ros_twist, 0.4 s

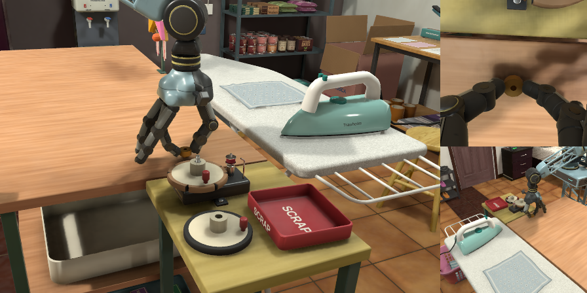R 636 311 35, 0 0 -100, -98 -18 1, 21, tips 0 -23 175, 30 108 170, 0 21 178, -30 94 176. Camera 497 -562 432, 22 88 -41, 97 -23 4

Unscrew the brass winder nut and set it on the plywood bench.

twist: {linear: {x: 0.001, y: 0.001, z: -0.007}, angular: {x: 0.00, y: 0.00, z: 0.00}}
gripper: {position: 0.006}
thumb: {thumb_x: 0.000, thumb_y: 0.000, thumb_z: 0.000}
index: {index_x: 0.000, index_y: 0.000, index_z: 0.000}
middle: {middle_x: 0.000, middle_y: 0.000, middle_z: 0.000}
ring: {ring_x: 0.000, ring_y: 0.000, ring_z: 0.000}
